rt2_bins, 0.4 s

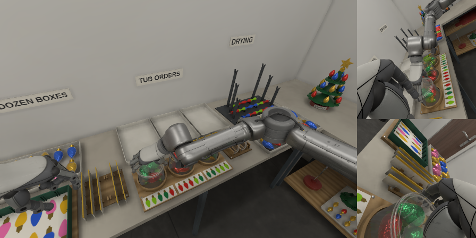R 661 240 93, 23 -6 -97, 31 95 1, 104, tips 8 -13 131, 25 121 130, 7 117 133, -12 117 131. L 523 481 312, 6 -16 -99, -36 92 -17, 28, tips 14 -21 134, 17 -81 136, 7 -47 80, -11 -44 71. Base. Camera 240 332 685, 70 -36 -62, -45 -89 2

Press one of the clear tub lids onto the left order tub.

0 127 128 130 128 128 128 0 129 107 126 130 144 123 128 136 127 127 135 126 127 128 128 128 128 128 187 128 128 128 128 128 128 128 128 128 128 128 128 128 128 128
